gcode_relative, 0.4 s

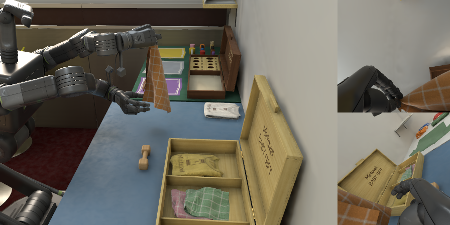R 604 -22 980, 99 7 -13, 7 -100 0, 76, tips 15 1 124, 24 92 126, 6 92 126, -10 40 66, -21 39 59. L 632 20 1216, 17 95 -26, -96 10 -28, 0, tips 13 -40 125, 24 -49 125, 6 -52 125, -10 -43 55, -22 -42 51. Base. Camera 796 -1199 1561, -8 88 -47, 100 8 -1

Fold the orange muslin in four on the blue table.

T1 G91 G1 X-2.8 Y5.2 Z-1.1 A0.0 B0.0 C0.0 S63.0
T1 M100 (thumb) 0.1 6.9 0.0
T1 M100 (index) 0.0 -4.7 0.0
T1 M100 (middle) 0.0 -7.2 0.0
